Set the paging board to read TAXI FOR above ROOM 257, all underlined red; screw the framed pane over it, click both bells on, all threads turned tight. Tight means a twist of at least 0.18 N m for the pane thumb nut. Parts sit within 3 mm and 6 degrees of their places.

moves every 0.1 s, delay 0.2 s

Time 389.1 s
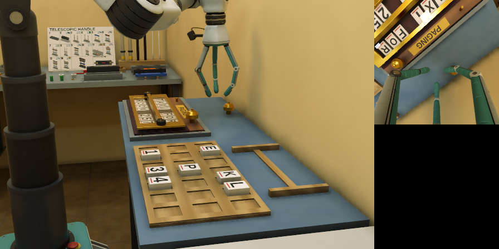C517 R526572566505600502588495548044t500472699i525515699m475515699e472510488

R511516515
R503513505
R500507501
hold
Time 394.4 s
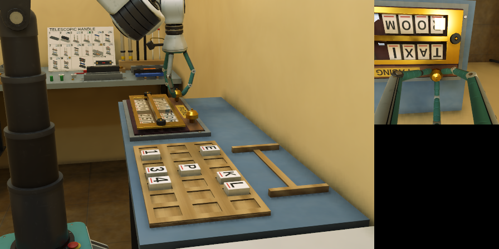C517 R491582602502600506532493594029t500478698i517510699m481512699e469513508

hold
R499503501
R499506501
R499510501t500520494i473483488m527483489
R499512500t500523493i469482486m530482487
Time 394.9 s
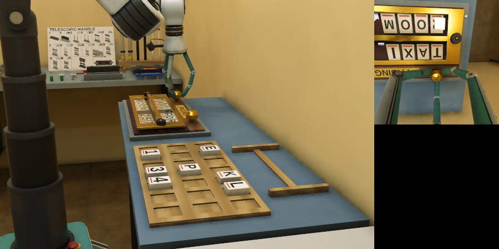C517 R491583602502600507532493594029t500478698i517510699m481512699e469513508

R499515500t500526491i466480483m533480484
R499516500t500529490i465480483m535479484
R499516499
R499514499
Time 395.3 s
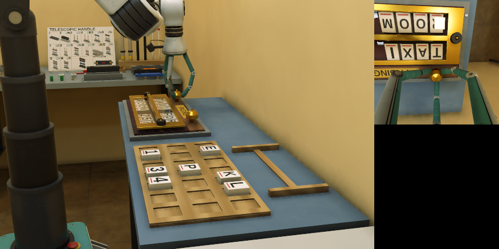C517 R491584603503600507532492594029t500478698i516509698m482511698e469513509

R499509499
R498502499
R499498499
R498495500
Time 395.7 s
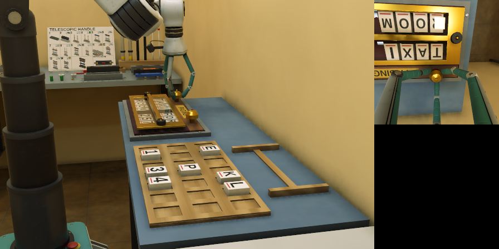C517 R491584603503600507532493594029t500478698i516510698m482511698e469513509

R498494500
R498494500t500525492i469481486m531481486
Rt500526491i467480484m534479484
R499494500t500528490i465479482m535478483
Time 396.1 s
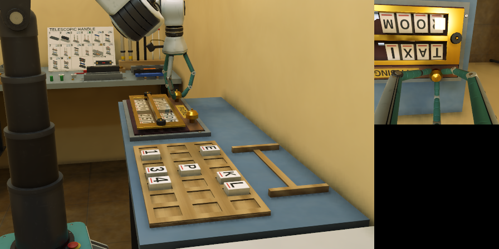C517 R491584602502600506532493594029t500478698i516510698m482512698e469513509

hold
hold
hold
hold
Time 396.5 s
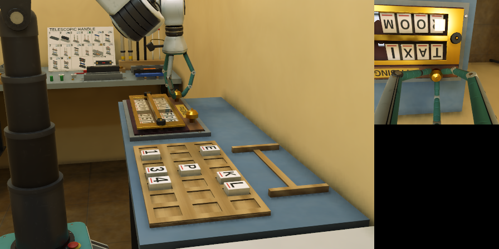C517 R491583602502600507532493594029t500478698i517510699m482512698e469513508

R499497500
R498499500t500521493i473484488m527484489
Rt500507498i490494497m509494497
Rt500499500i501500500m499500500
Rt500499500i501500500m499500500
Rt500498500i501501500m499500500
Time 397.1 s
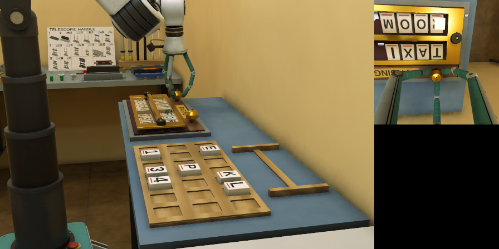C517 R492584602502600507532493594030t500478698i517510699m481512699e469513508

Rt500498500i501501500m499500500
Rt500498500i502501500m499501500
Rt500499500m500501499
R499498501t500501500
R499491501
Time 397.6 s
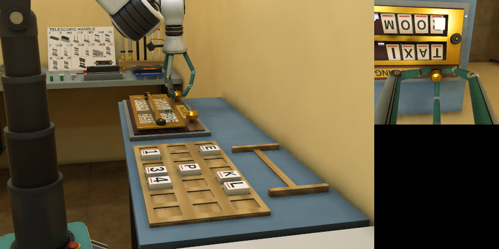C517 R491583602502600507532493594037t500474698i520512699m478514699e469513508

R499481501t500499500i502501500m498501500
R498467500t500491501i510505500m492504501
R496457499t500485501i515508500m487506501e512489499
R491449499t500482501i517509500m484508501
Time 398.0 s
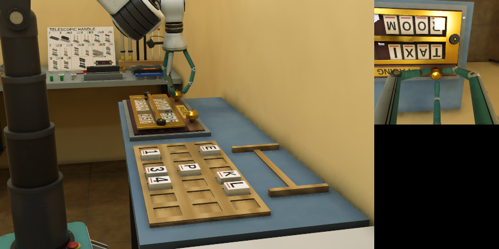C517 R491579602502600507532493594039t500474698i522513699m477515698e469512509

R486445498t500483500i515509500m485508500
R481447497t500489500e517483498
R477453496e523476496
R479463497e526472494
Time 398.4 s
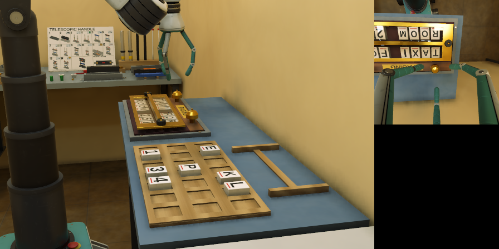C517 R489563602502600507532493594083t500452699i542524699m459524699e473509508

R483473498e522475495
R489484499e515483497
hold
R497497500
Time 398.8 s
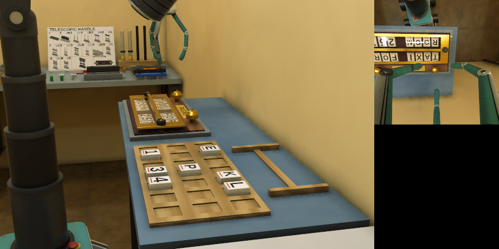C517 R482551601503600507532493594089t500449699i544526699m456526699e480501507

hold
hold
hold
hold
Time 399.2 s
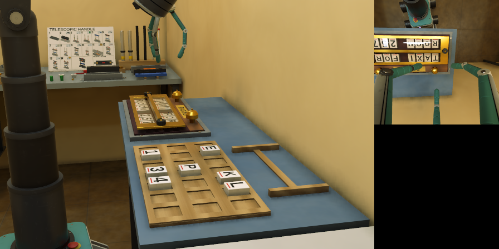C517 R482550600502600506532493594089t500449699i544526699m456526699e482499507

hold
hold
hold
hold
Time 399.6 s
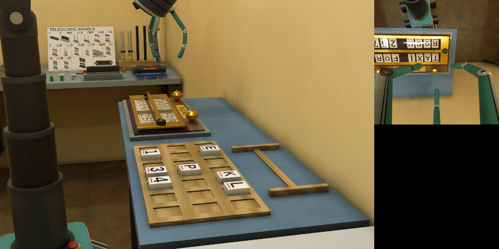C517 R482550600502600506532493594089t500449699i544526699m456526699e482499507

hold
hold
hold
hold
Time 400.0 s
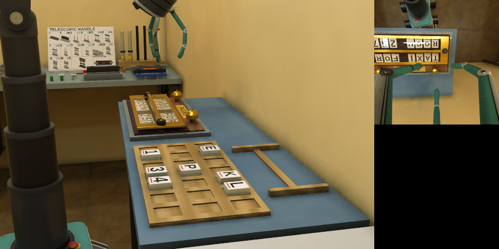C517 R482550600502600506532493594089t500449699i544526699m456526699e482499507

done
